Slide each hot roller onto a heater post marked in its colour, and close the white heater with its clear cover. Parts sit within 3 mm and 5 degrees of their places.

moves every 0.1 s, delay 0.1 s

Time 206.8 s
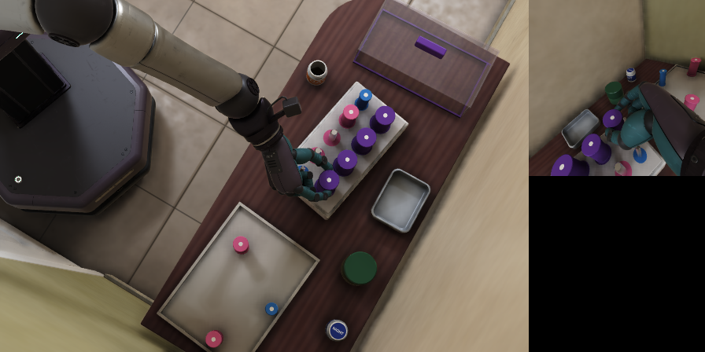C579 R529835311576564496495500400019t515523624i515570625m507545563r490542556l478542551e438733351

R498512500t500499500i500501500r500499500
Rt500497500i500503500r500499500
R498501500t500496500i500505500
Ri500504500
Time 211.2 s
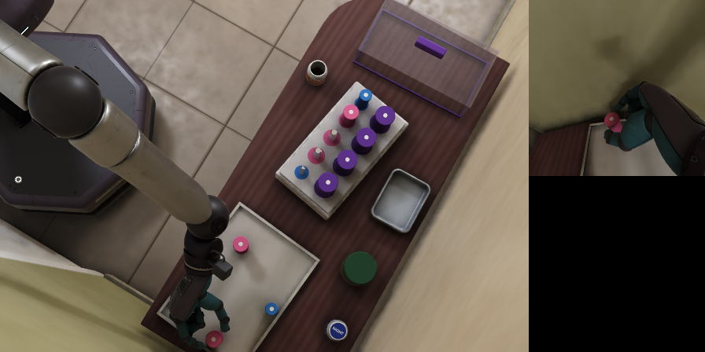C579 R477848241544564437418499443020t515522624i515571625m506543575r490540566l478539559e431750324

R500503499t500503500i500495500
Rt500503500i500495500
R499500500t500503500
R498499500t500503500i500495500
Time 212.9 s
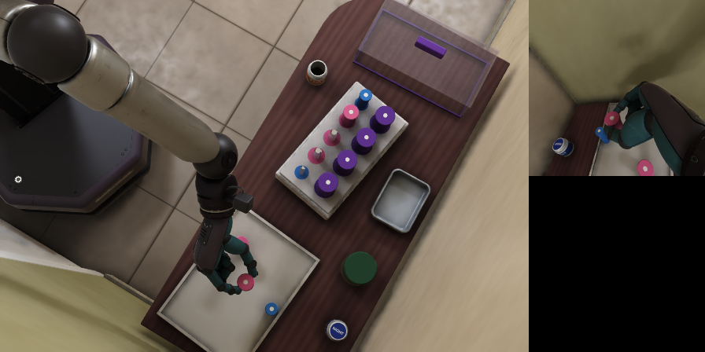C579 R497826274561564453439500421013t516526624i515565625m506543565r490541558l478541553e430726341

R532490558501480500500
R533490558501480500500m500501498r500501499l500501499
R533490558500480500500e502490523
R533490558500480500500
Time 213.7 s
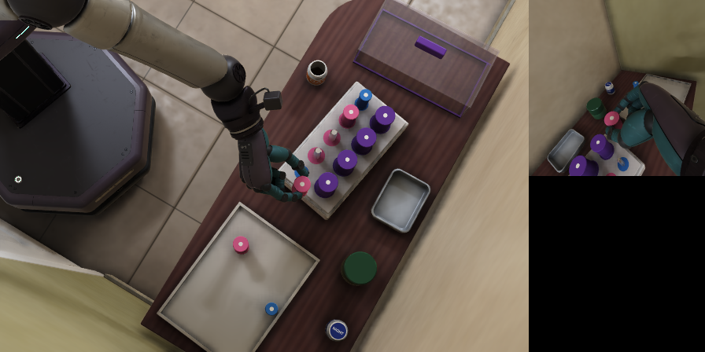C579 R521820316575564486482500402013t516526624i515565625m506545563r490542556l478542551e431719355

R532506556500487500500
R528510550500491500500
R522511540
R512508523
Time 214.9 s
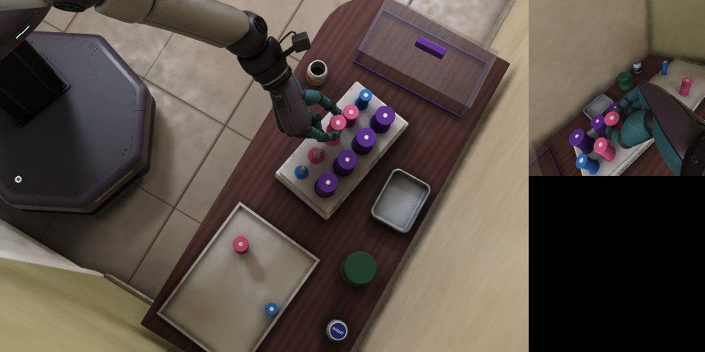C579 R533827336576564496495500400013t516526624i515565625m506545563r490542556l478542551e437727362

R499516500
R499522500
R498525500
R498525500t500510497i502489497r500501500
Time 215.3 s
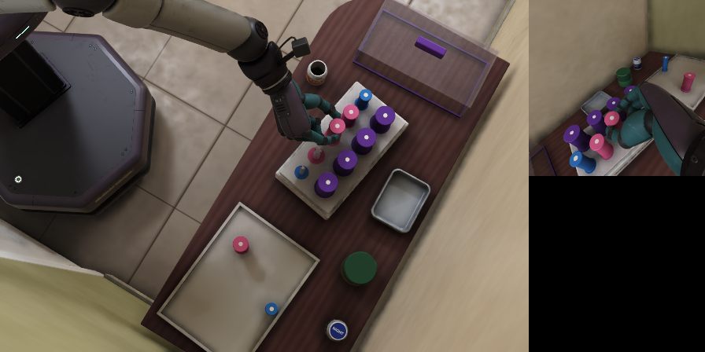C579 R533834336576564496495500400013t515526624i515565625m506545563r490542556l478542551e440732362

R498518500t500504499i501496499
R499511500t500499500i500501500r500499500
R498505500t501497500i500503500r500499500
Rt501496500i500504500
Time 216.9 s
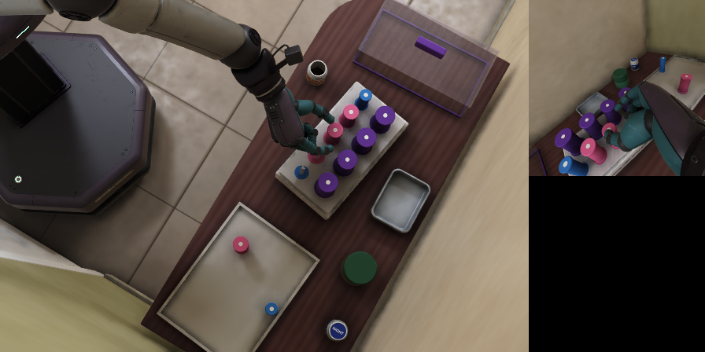C579 R526832328576564495494500400024t515520624i515574625m506544574r490540565l478539560e438728358

R455510454500504500500
R455510453500504500500
R454511453500505500500
R454511453500504500500
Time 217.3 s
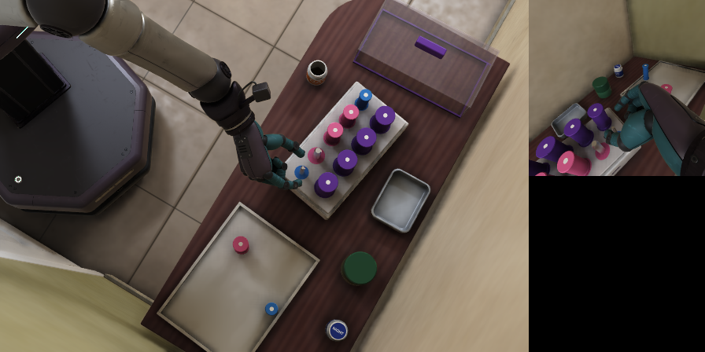C579 R512835314576564492490500401024t515520624i515574625m506544574r490540566l478539560e434726351

R454511453500505500500
R455511453500504500500
R455512454500504500500
R457511455500504500500
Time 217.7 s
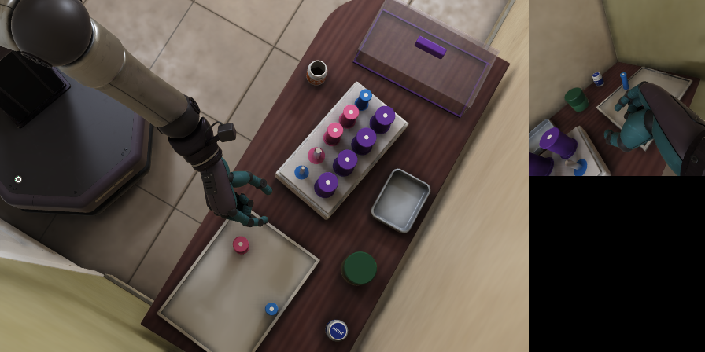C579 R495840295575564488484500401024t515520624i515574625m506544574r490540566l478539560e430727340

R462510462
R471506470
R482504482
R491501492
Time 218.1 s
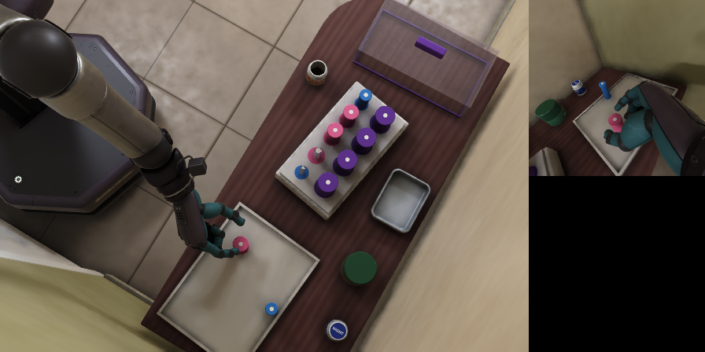C579 R486843285575564486482500402024t515520624i515574625m506544574r490540566l478539560e426728332

hold
hold
hold
R501504499
R504510499
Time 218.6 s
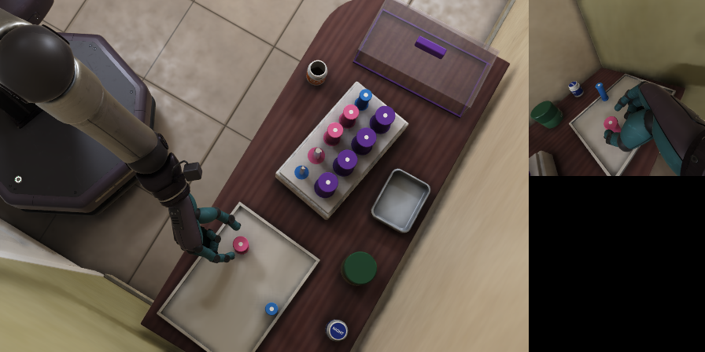C579 R486843285575564486482500402024t515520624i515574625m506544574r490540566l478539560e426729331

R506515498
R506516499t500504501i500496500
R504512499
R502508500i500496500
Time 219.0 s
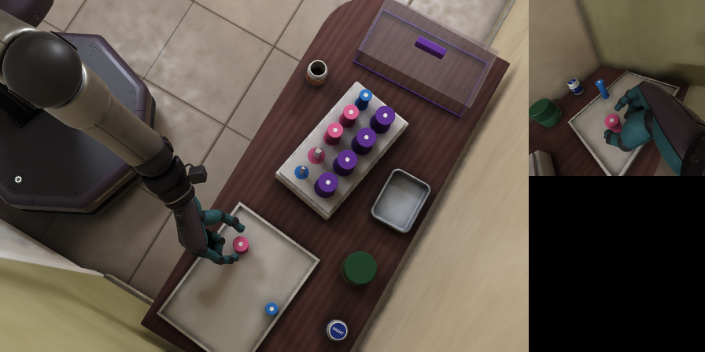C579 R489848284575565486482500402020t516522625i515571625m506544574r490540566l478539560e429734330

Rt500505500i500496500
R500501500t500505500i500496500
Rt499505500i499496500
R499499500t500505500i500495500
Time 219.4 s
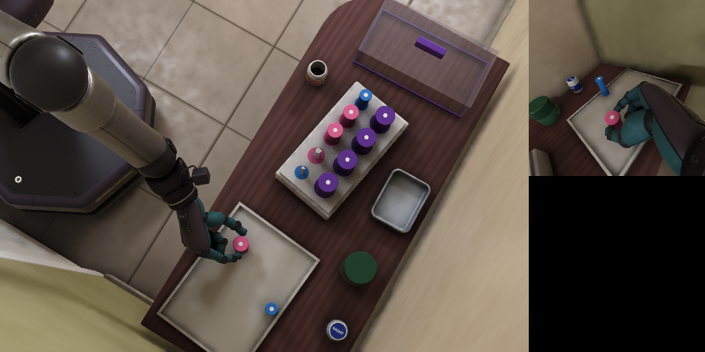C579 R489849284575564486482500402014t516526625i515568625m506544574r490540566l478539560e429735330

R499497500t500505499i501495499
R498493500t501510497i502490497m500500497r500500498l501500497
R499481500t501515495i502485495r500500497
R500469502m500500497
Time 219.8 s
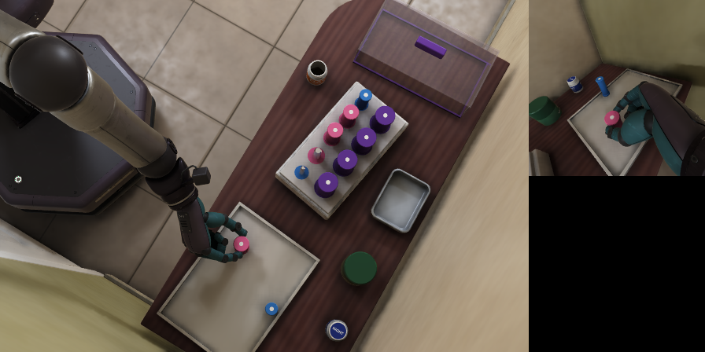C579 R489848284575564486482500402012t515528625i516567625m506544573r490540565l479539558e428733330

R507456510t501516495m500500497r500500497l501500497
R515451519500499499500i502486496m500500497r500500497e492463528
R525456531500497499500m500500497e497468533
R532466539500496500500t501515496m500500497r499500497l500500498
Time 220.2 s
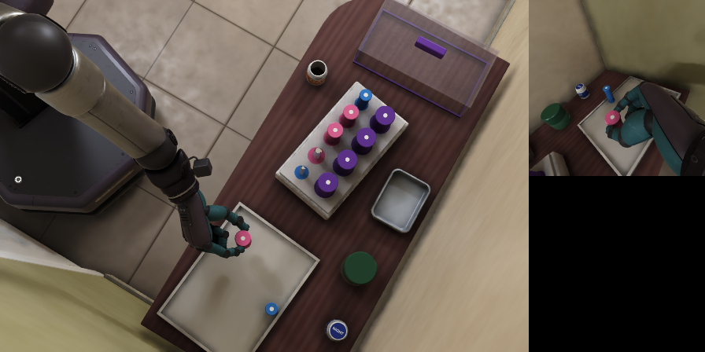C579 R494832289576564487483500401012t515528624i515566625m507544568r491540561l480539555e425721339

R537476545500495500500
R539482547500495500500m500500497r500501497l500500498
R540485548500495500500
R540487549500495500500m500500497r500501498l500501498
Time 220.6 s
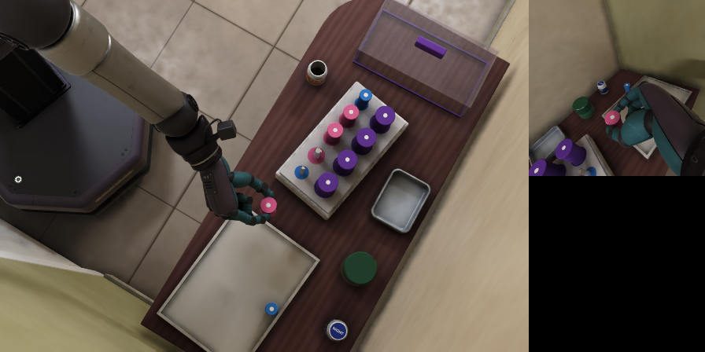C579 R507825306576564492489500401012t515528624i515566625m507544565r490541558l479539553e428717350

R540490550500495500500
R539494548500496499500
R534499541500497499500m500501499r499501499l500501499
R526503532
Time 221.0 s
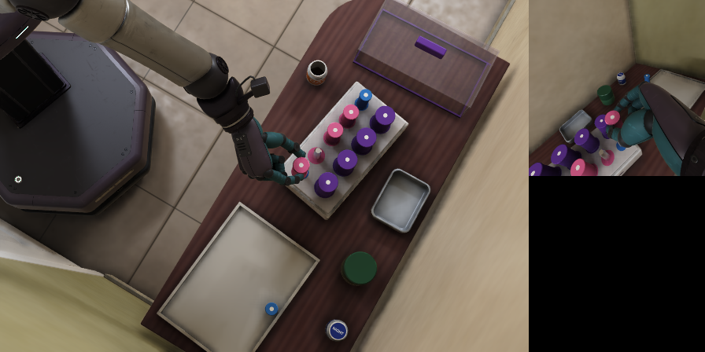C579 R520823321577564495494500400012t515528624i515566625m507544563r490541557l479540551e432719358

R515503520501499500500
hold
hold
hold
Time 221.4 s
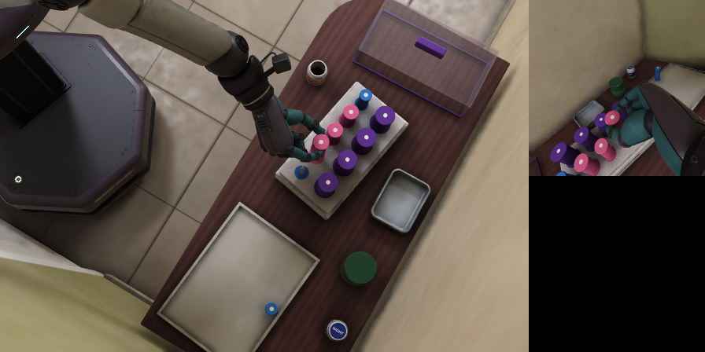C579 R525824328577564497495501400012t515528624i515566625m507545563r490542556l478541551e434721360

hold
hold
hold
R498498499
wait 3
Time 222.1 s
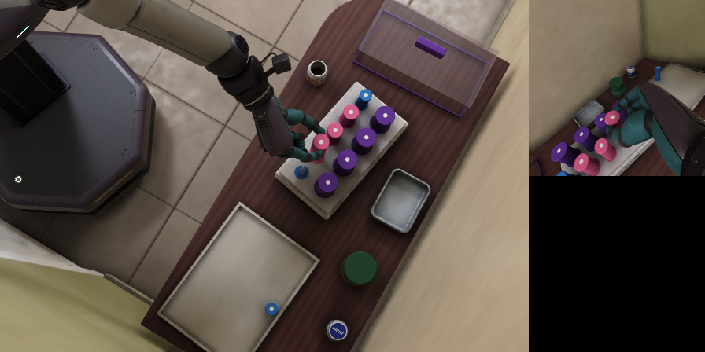C579 R525824327577564497495501400012t515528624i515566625m507545563r490542556l478541551e434721360

R499503500
R499506500
R499510500
R499512500
R498517500
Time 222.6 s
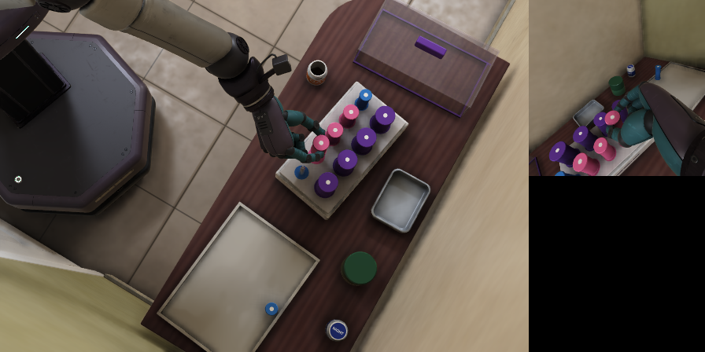C579 R525827327577564497495501400012t515528624i515566625m507545563r490542556l478541551e435723360

R498522500
R498525500
R499524500t501511497i501489497r500501500
R499518500t500504499i500496499
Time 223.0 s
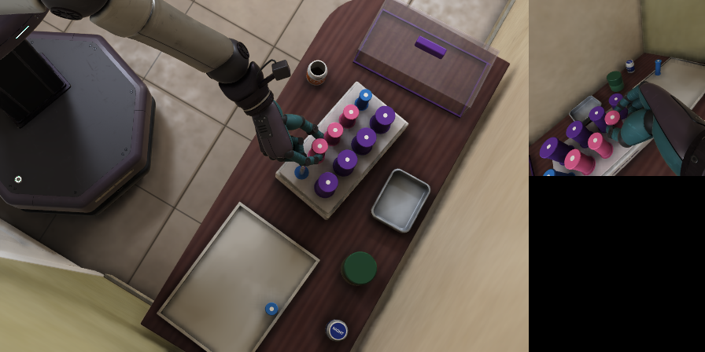C579 R525835327577564497495501400012t515528624i515566625m507545563r490542556l478541551e439729359

R498512501t500499500i500501500r500499500
R499505501t500497500i500503500r500499500
Rt500496500i500504500
hold
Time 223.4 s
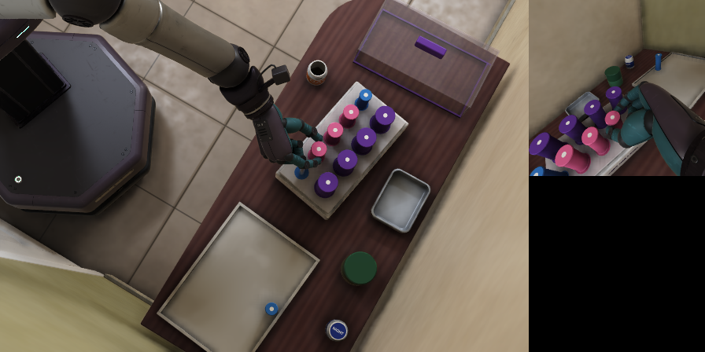C579 R525839328577564497495501400017t515525624i515569625m507545563r490541556l478541551e440732359

Rt500496500m500500502r500500501l500499501
Rm500499506r500499504l500499503
R498498500
R498495500i500501500m500500506r500499507l501499506
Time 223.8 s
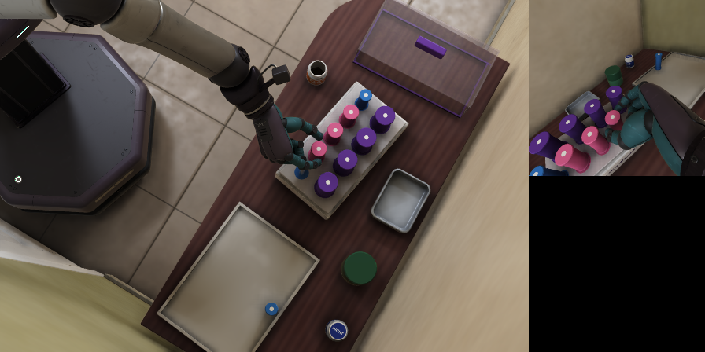C579 R525839328577564497495501400021t515522624i515571625m507544567r490541559l478540553e440732359

R498491500m500500506
R499484500m500500502r500500504
R498479498m500500502r500500502l500500502
R494480487m499500502r500500502l500500502e492486499
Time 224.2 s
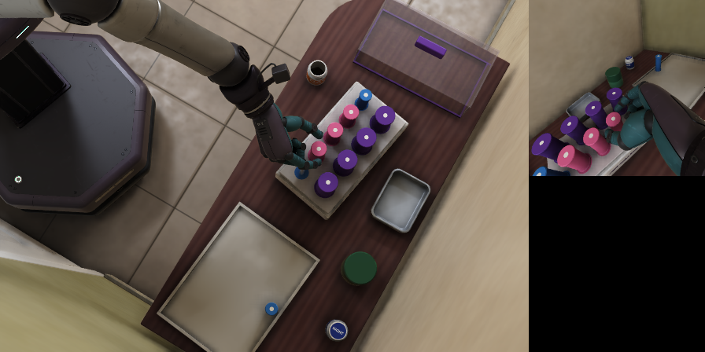C579 R525834327577564497495501400021t515521624i515572625m507544572r490540564l479539558e438729359

R489487473t500501500
R484496458499501500500t500505499i501495499m500500501r500501500l501500500
R481503449500502500500t500501500i501500500m500500501r500500501l501500500
R478508443500503500500t500505499i500495499m501500500r500500499
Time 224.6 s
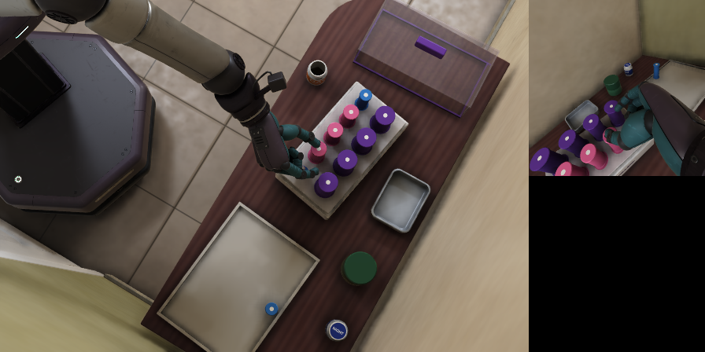C579 R521832315577564496494500400018t515524624i516570625m506543574r490540566l479539559e436726354

R478509442500504500500t501509499i501491499m500500497r500500497l500500498
R478509442500504500500t501512498i501488498r500500497
R478509442500504500500t500496501i500504501m500500501r500500501l500500501
R478509441500504500500m500500502r500500502l500500502
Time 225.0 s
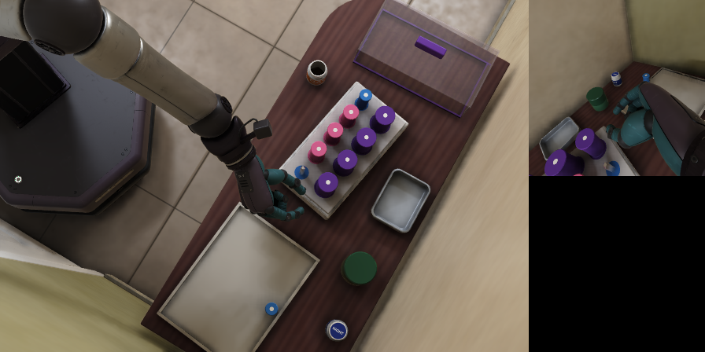C579 R515835297576564493490501400005t516533623i516562623m506543571r490540563l479539557e433729343

R478510441500504500500i499509502
R478509442499504500500m500500501r500500501
R478509442499504499500
R478509443500503499500t500499500
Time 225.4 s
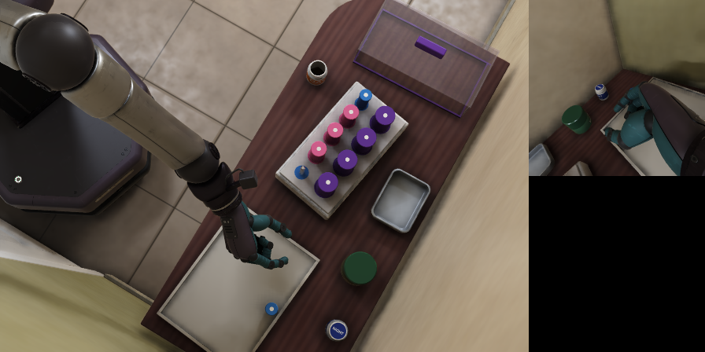C579 R508839277576565489485500401019t515523624i515571626m507543573r490540566l478539559e430734332

R479509444500503500500
R482508452500502500500
R486506463
R491503479
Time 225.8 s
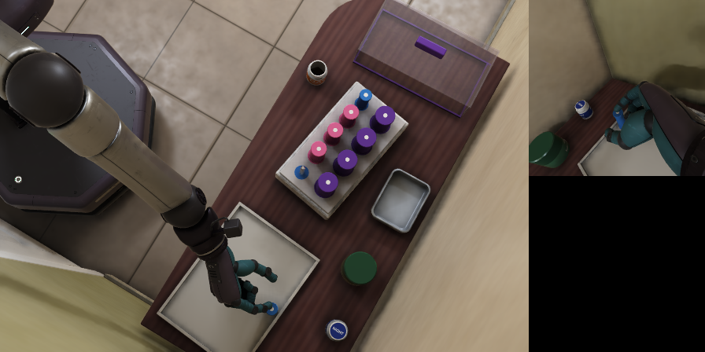C579 R502842258575564487482500402020t515522624i515571626m507543574r490540566l478539559e426739323

R495500491
hold
hold
hold
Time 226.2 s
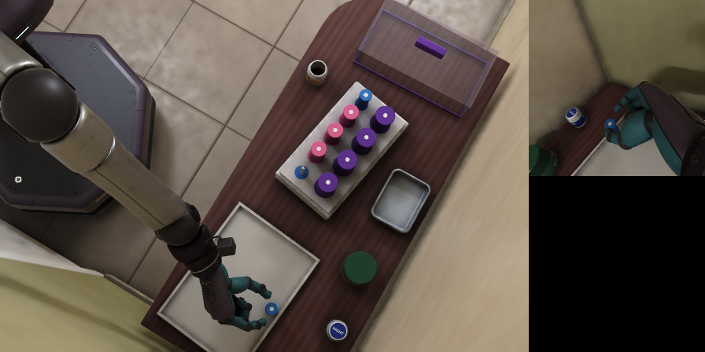C579 R501843254576564486482500402020t515522624i515571626m507543574r490540566l478539559e425740321

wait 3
R499499501
hold
hold
R502505500
R504510499
R506516499
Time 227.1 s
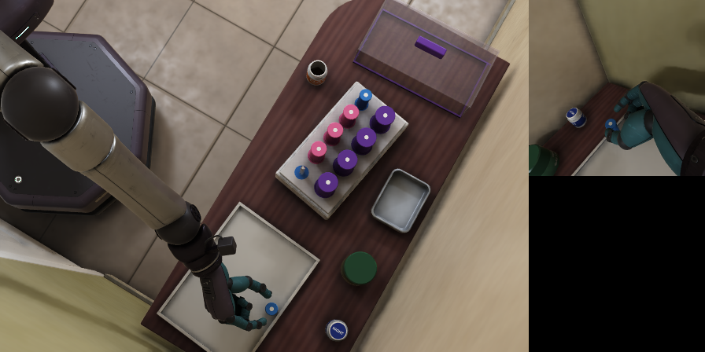C579 R502844254576564486482500402020t515522624i515571626m507543574r490540566l478539559e426742321

R505516499
R504512499
R502508500
hold
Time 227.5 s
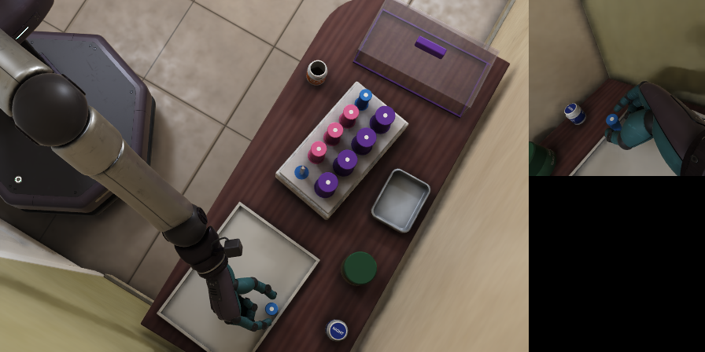C579 R504849254575564486482500402020t515522624i515571626m507543574r490540566l478539559e427747321

hold
hold
Rt500505500i500494500
hold
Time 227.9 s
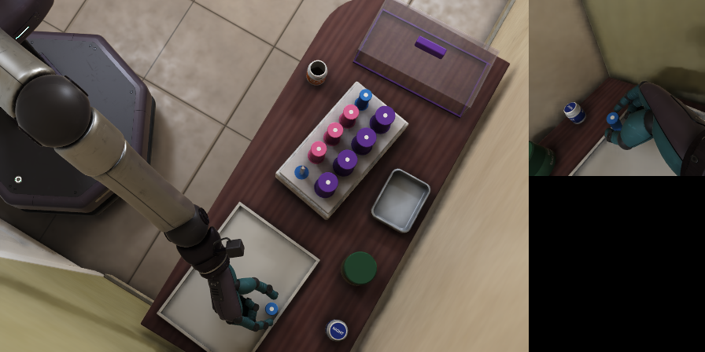C579 R504849254576564486482500402016t515524624i515569626m507543574r490540566l478539559e428747321

Rt500505500i500494500
Rt500504500i500494500
Rt500504500i500494500
Rt500504500i500493500
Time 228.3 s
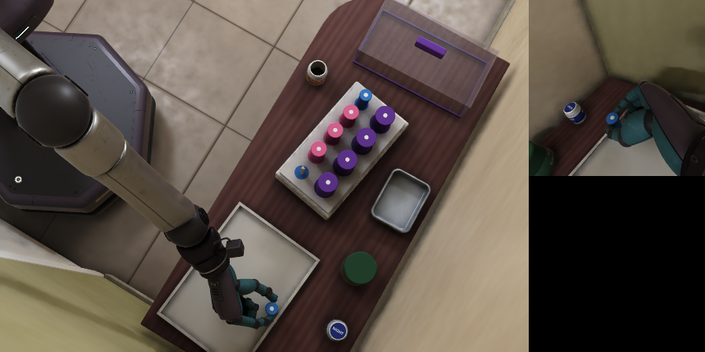C579 R504849254576564486482500402010t515528625i515564626m507543574r490540566l478539559e428747321

Rt500503499i500495498
Rt500508498i501492497m500500498r500500498l500500498
Rt501513496i502488495m500500497r500500497l501500497
Ri502489496
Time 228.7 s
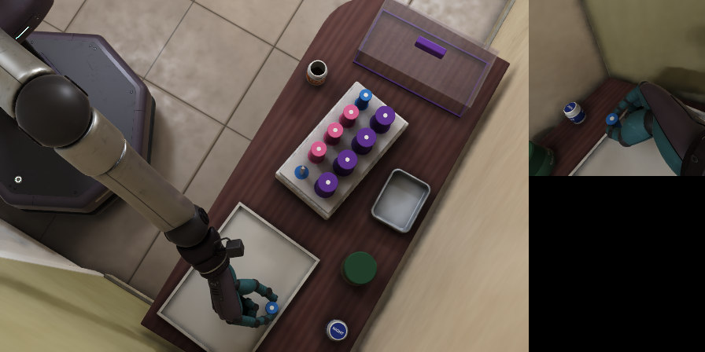C579 R504849254575564486482500402009t515528624i515562625m507543572r490540564l478539558e428747321

Rt501514496i502488496m500500497r500500497l501501497
Rm500500497r500500497
Rm500500497l500500498
Rt501512497m500500497r500500497l500500498
hold
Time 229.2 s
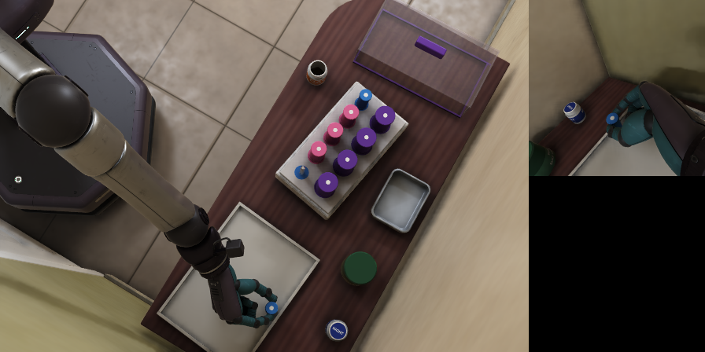C579 R504849254575564486482500402008t515529624i515562625m507544567r490540559l479540554e428747321

R499497500m500500497r500501497l500501498
R499493500
R499481500m500500497r500501498l500501498
R499470503
R501457511500499500500
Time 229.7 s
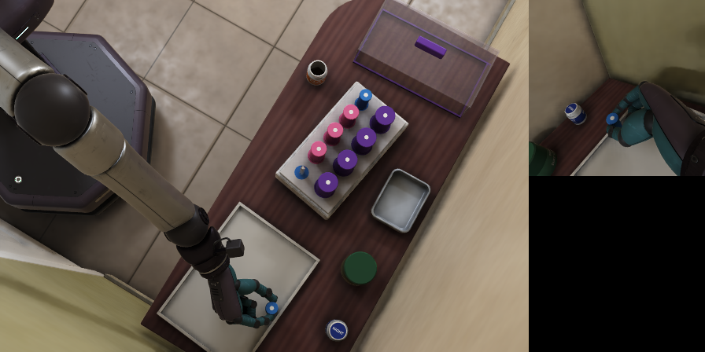C579 R504846254575564486482500402008t515529624i515562625m507544565r490541557l478541552e427743322

R504452523500498500500t502513497m500501499r500501499l500501499
R508457538500496500500e499460528
R510467549500494500500e500466529
R512478557500492500500r499501499
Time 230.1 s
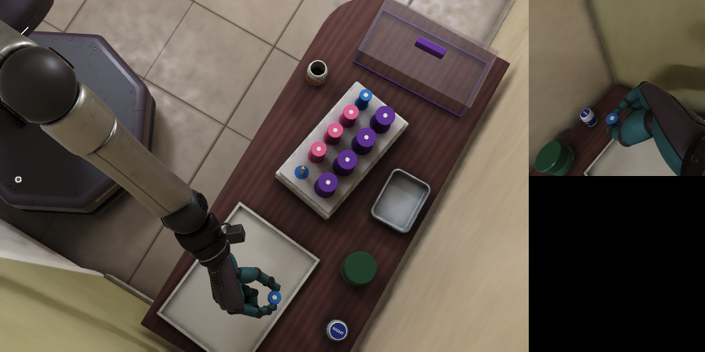C579 R506830265576564489486500401009t515529624i515562625m507545563r490542556l478542551e426729330

R513484559500492500500
R513487560500491500500
R513489561500491500500
R513489561500491500500
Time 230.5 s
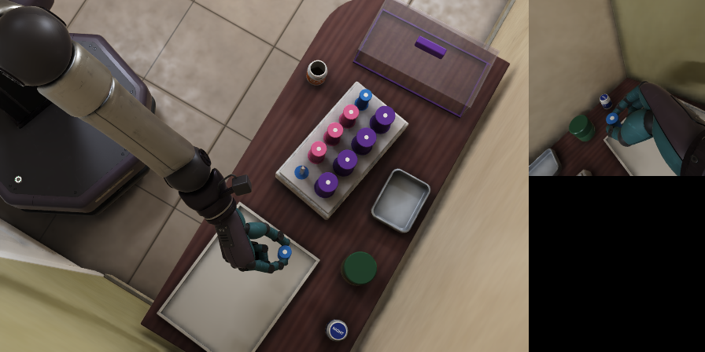C579 R511825286577564497496500400009t515529624i515562625m507545563r490542556l478542551e426722339

R513490561500492500500
R513492561500492500500
R513496560501493500500
R511500552
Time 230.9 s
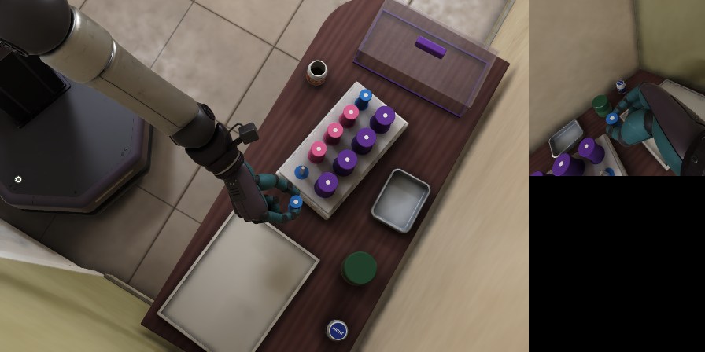C579 R516823308576565504506500400009t515529624i515562625m507545563r490542556l478542551e427718347

R508503540500497499500
R504504524
hold
R499500503
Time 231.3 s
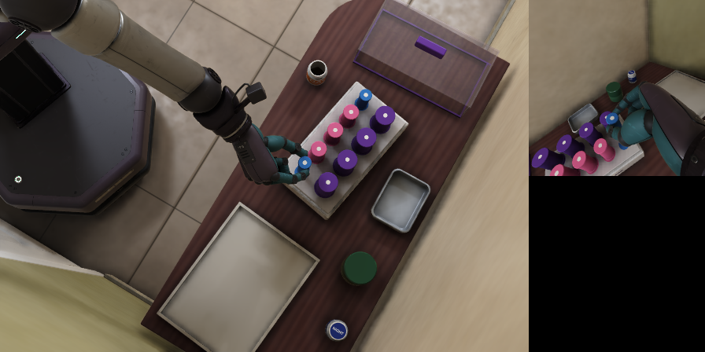C579 R518824318577564506508500400009t515529624i515562625m507545563r490542556l478542551e429718352

hold
hold
R499502500
R499506499
R498510499
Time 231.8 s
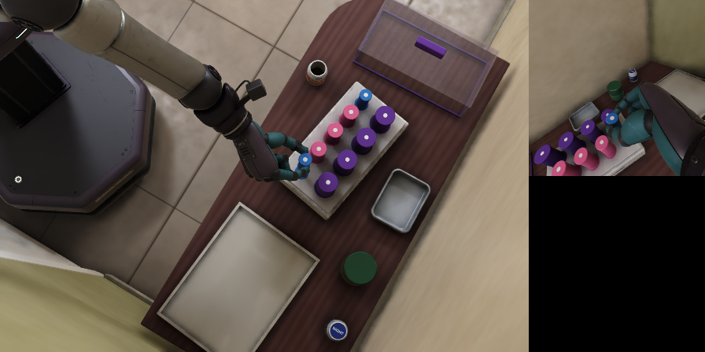C579 R518824319577564506508500400009t515529624i515562625m507545563r490542556l478542551e430719352

R498512499
R498517500
R499522500
R499525500
